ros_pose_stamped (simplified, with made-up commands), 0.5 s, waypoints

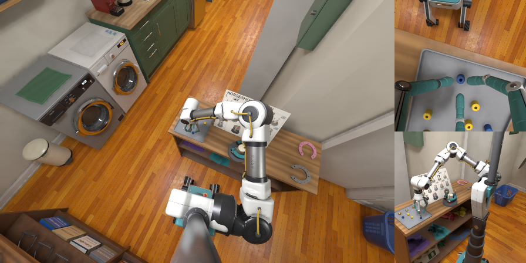R 484 155 65, -1 -1 -100, 40 92 -1, 27, tips 0 -20 200, 17 10 199, -17 10 199. Base. Camera 60 14 1014, 40 10 -91, 25 -97 0
pose: {position: {x: 0.4835, y: 0.1549, z: 0.0653}, orientation: {x: -0.202, y: -0.979, z: 0.004, w: 0.005}}
gripper: {position: 0.0274}
thumb: {thumb_x: 0.0000, thumb_y: -0.0204, thumb_z: 0.1998}
index: {index_x: 0.0175, index_y: 0.0099, index_z: 0.1993}
middle: {middle_x: -0.0172, middle_y: 0.0097, middle_z: 0.1993}
base: {forward: 0.0000, left: 0.0000, turn_left: 0.000}

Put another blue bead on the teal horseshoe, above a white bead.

pose: {position: {x: 0.4844, y: 0.1551, z: 0.0188}, orientation: {x: -0.202, y: -0.979, z: 0.000, w: 0.001}}
gripper: {position: 0.0275}
index: {index_x: 0.0172, index_y: 0.0104, index_z: 0.1993}
middle: {middle_x: -0.0173, middle_y: 0.0098, middle_z: 0.1993}
